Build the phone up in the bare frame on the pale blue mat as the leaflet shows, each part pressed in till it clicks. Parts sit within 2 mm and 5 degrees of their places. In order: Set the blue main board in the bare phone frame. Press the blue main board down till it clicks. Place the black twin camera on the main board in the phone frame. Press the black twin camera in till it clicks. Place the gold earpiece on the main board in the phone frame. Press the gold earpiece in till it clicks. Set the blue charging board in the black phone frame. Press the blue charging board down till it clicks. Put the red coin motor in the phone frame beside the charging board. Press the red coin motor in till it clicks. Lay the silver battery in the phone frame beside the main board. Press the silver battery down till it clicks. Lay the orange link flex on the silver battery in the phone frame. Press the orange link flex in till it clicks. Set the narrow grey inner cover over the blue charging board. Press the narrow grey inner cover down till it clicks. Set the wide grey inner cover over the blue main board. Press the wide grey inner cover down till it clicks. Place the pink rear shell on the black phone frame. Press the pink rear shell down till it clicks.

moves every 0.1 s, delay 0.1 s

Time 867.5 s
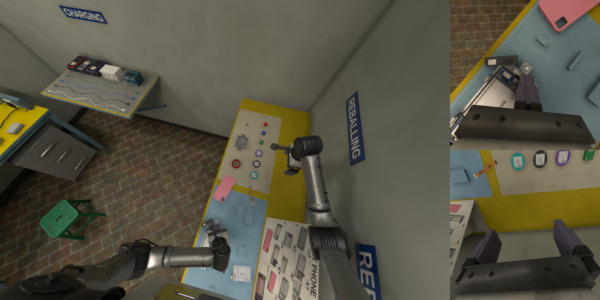C562 R578668319499600501520499598094e586644240 L492725250487582556597500523000e421660227

hold
hold
hold
L500493498500502500540
L502485494500505500540
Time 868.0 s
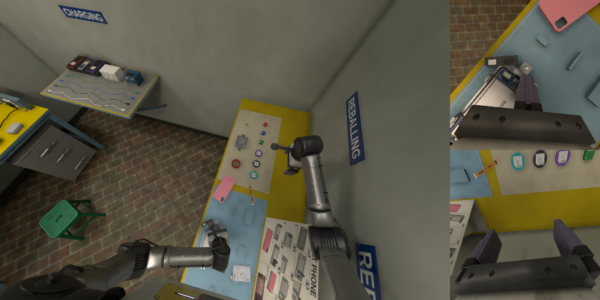C562 R578668319499600501520499598094e586644240 L492725250487582556597500523000e421660227

L505480487500514499540
L508481480500523498540
L510483473500531498540
L513486468500534498540
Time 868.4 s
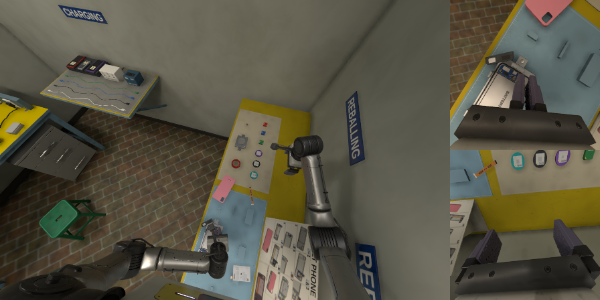C562 R578668319499600501520499598094e586644240 L494718245499582557600499504011e416658228

L514489465499535498540
L514492463499536498539e492495518
L514494463499536498500e496496520
L514496463498535498500e500497520
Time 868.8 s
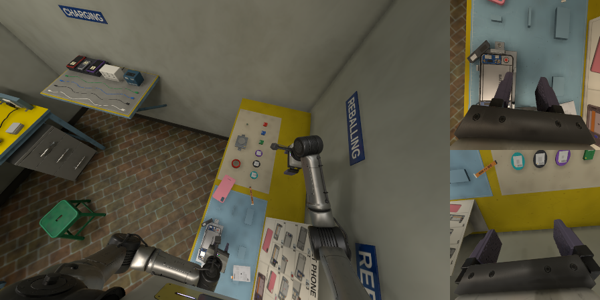C562 R578668319499600501520499598094e586644240 L499713231529582549589496454047e411656234

L514498462497535498500
L514499463497536499500
L514501464498536499500
L514503466498536499500
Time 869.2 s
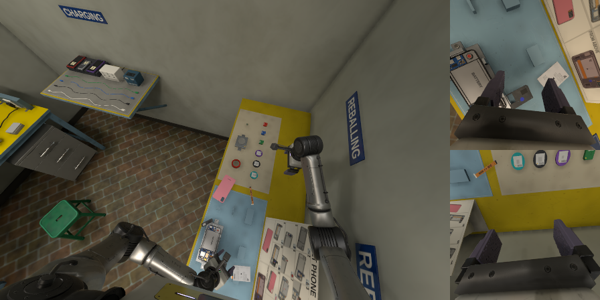C562 R578668319499600501520499598094e586644240 L505711215551582526555493417068e412655242

L512505470497534499500
L511506477497531500500
L509507485498525500500
L507507492498518500500
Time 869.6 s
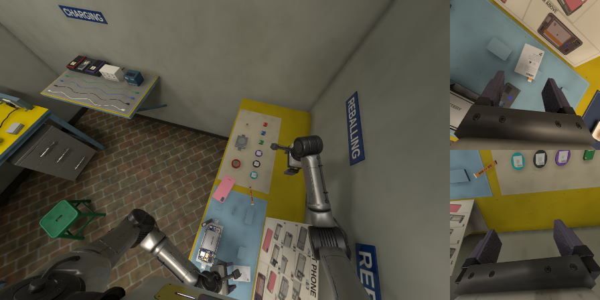C562 R578668319499600501520499598094e586644240 L510713202557582496509490401068e422655253

L504504496499510501500
hold
hold
hold
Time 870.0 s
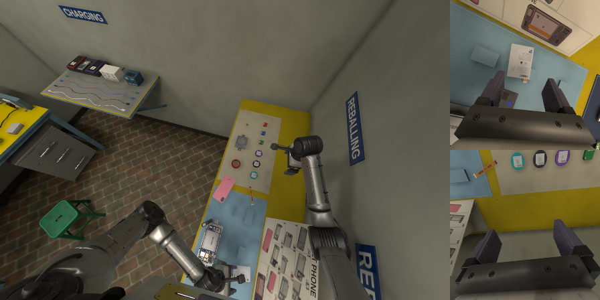C562 R578668319499600501520499598094e586644240 L512715200555582486491489401068e428654259

L509505500
L518510500
L525514499499500499500
L524517500
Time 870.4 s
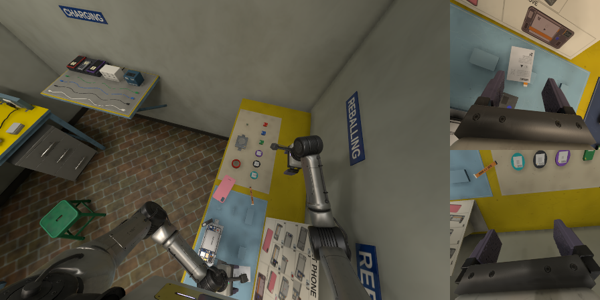C562 R578668319499600501520499598094e586644240 L515717200555582486492488401068e432654258

L521519500
L518519500
L512517500
L507515500
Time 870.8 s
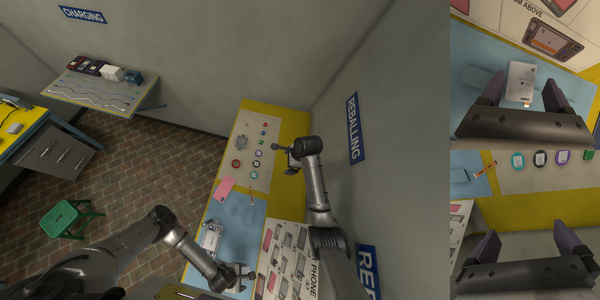C562 R578668319499600501520499598094e586644240 L524725200556582485492488401068e440656255

L504512500
L502509500
L501505500
hold
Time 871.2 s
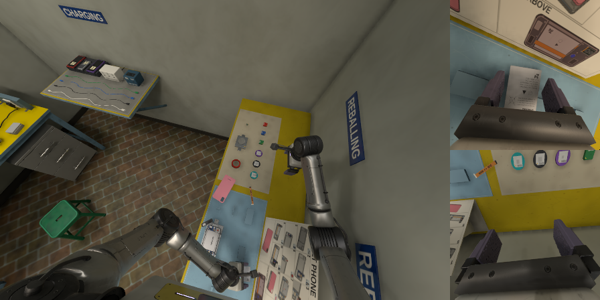C562 R578668319499600501520499598094e586644240 L527730200556582485492488401068e443657252

hold
L500501500500500500497
hold
hold
hold
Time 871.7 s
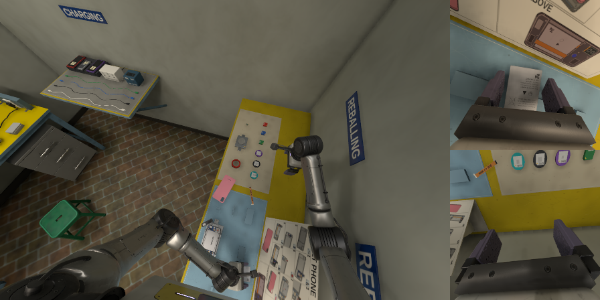C562 R578668319499600501520499598094e586644240 L527730199556582485492488401068e443657252

L500500500500500500497
hold
L500500500500500499497
hold
